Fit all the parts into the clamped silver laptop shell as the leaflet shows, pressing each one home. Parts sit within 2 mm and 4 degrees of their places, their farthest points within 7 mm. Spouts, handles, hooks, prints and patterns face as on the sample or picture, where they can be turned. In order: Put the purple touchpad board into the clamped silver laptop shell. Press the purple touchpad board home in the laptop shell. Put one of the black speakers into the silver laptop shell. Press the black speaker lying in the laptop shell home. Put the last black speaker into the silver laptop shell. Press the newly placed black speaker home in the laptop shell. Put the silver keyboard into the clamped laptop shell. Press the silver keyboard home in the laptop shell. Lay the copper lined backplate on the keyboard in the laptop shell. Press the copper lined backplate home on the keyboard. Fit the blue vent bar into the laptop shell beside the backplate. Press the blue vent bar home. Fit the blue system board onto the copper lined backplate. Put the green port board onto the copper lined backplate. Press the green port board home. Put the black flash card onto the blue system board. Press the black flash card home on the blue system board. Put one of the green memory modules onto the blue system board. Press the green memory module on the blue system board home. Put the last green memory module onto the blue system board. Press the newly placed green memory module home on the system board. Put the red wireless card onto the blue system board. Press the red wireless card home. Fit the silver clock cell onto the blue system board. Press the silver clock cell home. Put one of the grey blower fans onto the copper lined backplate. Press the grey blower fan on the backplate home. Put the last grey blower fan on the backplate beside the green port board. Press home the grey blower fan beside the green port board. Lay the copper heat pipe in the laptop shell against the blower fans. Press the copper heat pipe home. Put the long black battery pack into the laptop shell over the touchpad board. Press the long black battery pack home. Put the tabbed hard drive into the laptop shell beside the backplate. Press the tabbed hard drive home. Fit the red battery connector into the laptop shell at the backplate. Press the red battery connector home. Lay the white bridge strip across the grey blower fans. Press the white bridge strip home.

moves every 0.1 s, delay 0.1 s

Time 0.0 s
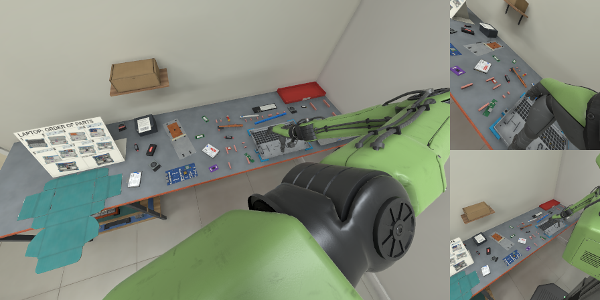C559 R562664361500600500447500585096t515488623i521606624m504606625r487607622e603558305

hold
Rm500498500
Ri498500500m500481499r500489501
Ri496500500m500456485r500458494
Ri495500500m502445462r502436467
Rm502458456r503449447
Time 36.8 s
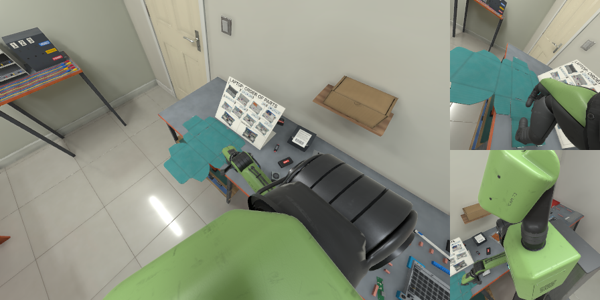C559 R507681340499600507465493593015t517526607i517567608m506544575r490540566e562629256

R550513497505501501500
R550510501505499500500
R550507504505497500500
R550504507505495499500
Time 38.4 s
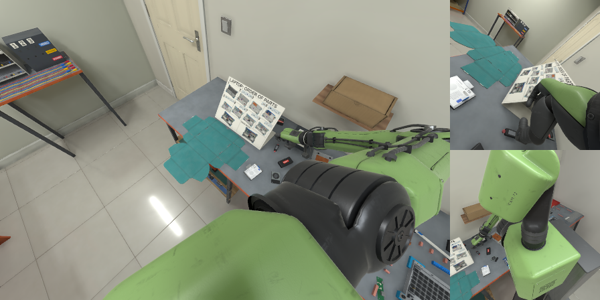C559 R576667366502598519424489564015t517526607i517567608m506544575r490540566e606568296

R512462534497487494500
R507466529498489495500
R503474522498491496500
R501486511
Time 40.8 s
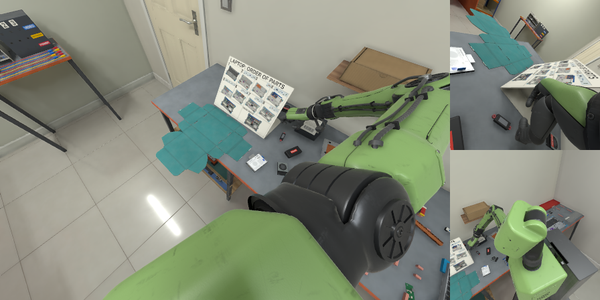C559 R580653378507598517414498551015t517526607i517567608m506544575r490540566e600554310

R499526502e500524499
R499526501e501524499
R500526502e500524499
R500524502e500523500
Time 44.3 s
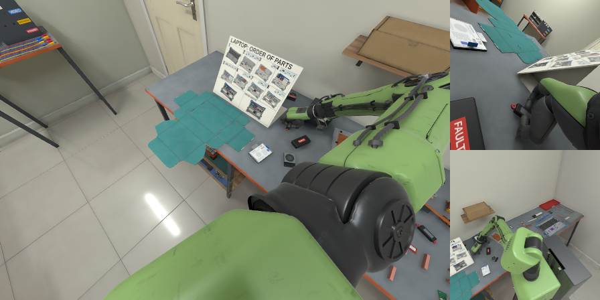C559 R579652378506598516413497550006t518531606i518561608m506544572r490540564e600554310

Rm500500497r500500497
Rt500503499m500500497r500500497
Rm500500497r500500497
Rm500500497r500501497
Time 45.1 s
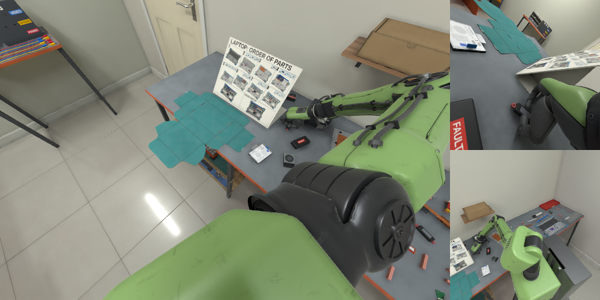C559 R579652378506598516413497550006t518531607i518561608m506544565r490541558e600554310

R499475499e500477500
R499471499e499475501
R500470499e499475501
R500472499e500476501
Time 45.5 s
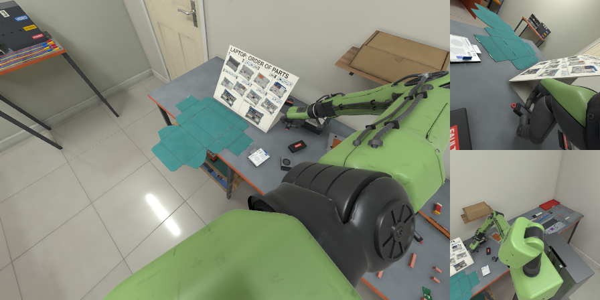C559 R579651379505599516413497549006t518531607i518561608m506544565r490541558e600553311

R500473498e500477500
R500474498e500477500
R500475498e500477500
R499473498e500477500
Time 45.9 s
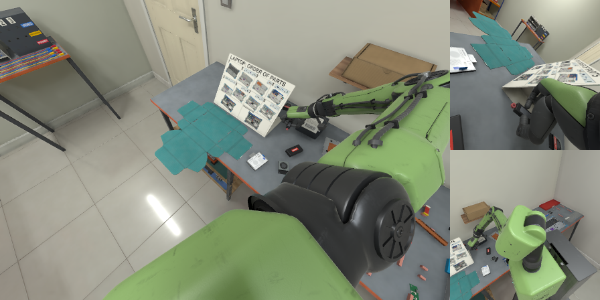C559 R579651379506599516413497549006t518531607i518561608m506544565r490541558e600553311

R499474497e500477500
R500474498e500477500
R500474497e500477500
R500473498e500476500
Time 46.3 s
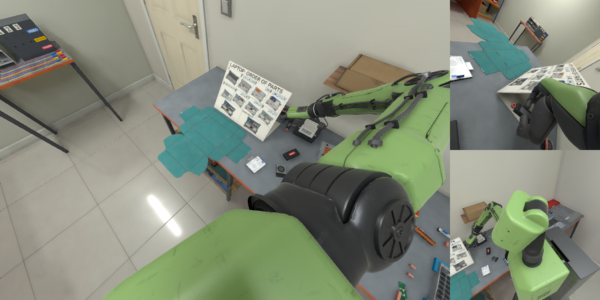C559 R579651379505599516413497549006t518531607i518561608m506544565r490541558e600553311

R500474498e500477500
R500474498e500477500
R499475498e500477500
R499475498e500477500
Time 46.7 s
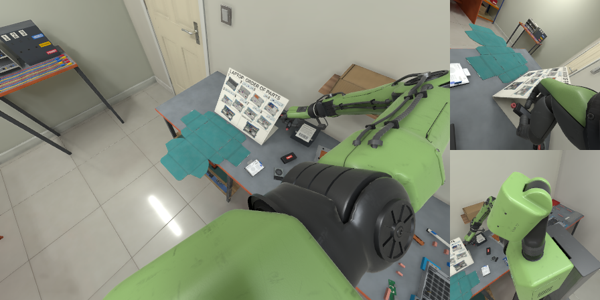C559 R579652379506599516413497549006t518531607i518561608m506544565r490541558e600553311

R499477498e501478499
R500481498e501480498
R500487499e501486498
R500494499e501494499
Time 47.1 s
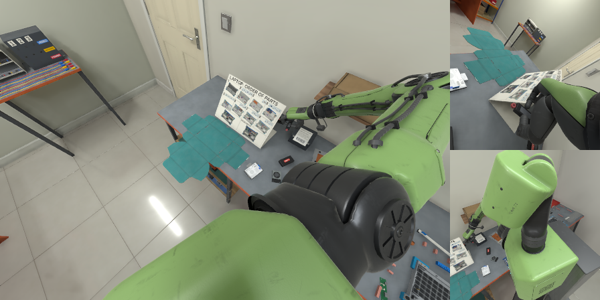C559 R579652378506598516413497550006t518531607i518561608m506544565r490541558e600554310

hold
hold
R493499499500496499500
R485498497500492499500
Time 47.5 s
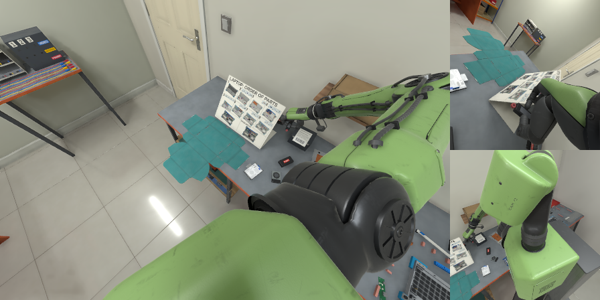C559 R578653378506598516412498548006t518531607i518561608m506544565r490541558e600553311

R475498493500488498500
R470499490500486498500
R468499488501484498500
R470499487501484499500
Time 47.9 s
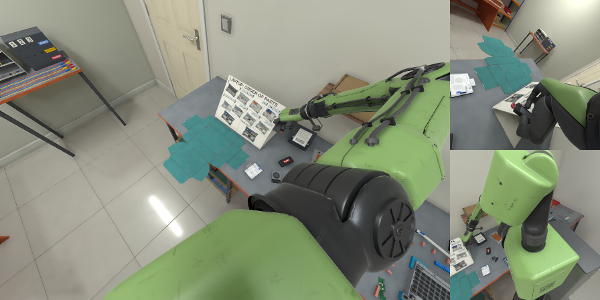C559 R568652374506598518405500531006t518531607i518561608m506544565r490541558e597550314

R475499488500486499500
R481499490500490499500
R489499494500494500500
hold
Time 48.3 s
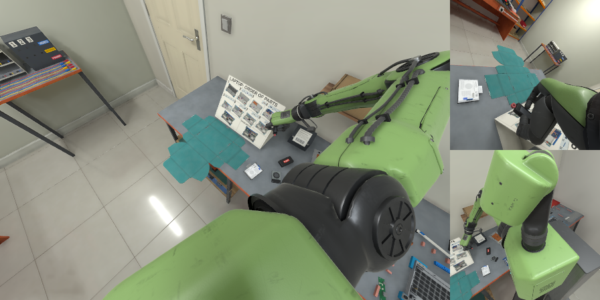C559 R560652370504598520401501516006t518531607i518561608m506544565r490541558e595548317

hold
hold
hold
B495500503
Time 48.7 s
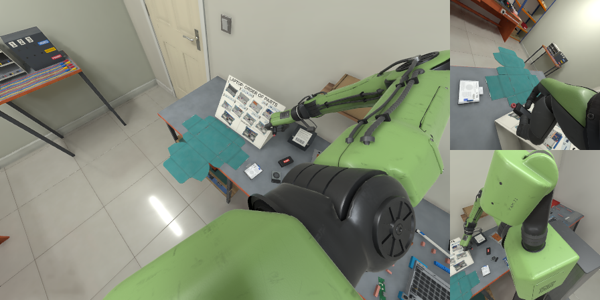C559 R559652370504598519401501516006t518531607i518561608m506544565r490541558e595548317

B487500508
B477500515
R501499498500500500500 B468499522
R500498498 B459499528
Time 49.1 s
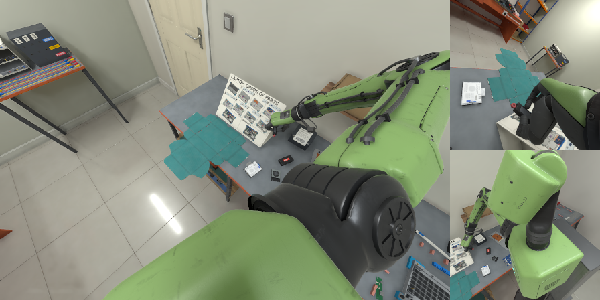C559 R559652370504598519401501516006t518531607i518561608m506544565r490541558e595548316

B451498533
B443498536
B437498540
B433497542
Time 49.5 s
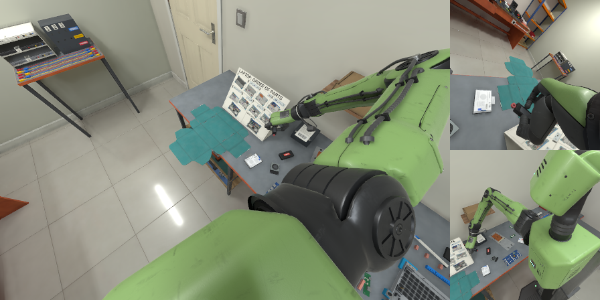C559 R559652370504598519401501516006t518531607i518561608m506544565r490541558e595548316

B430497546
B427497547
R499500500 B426497546
B426497548
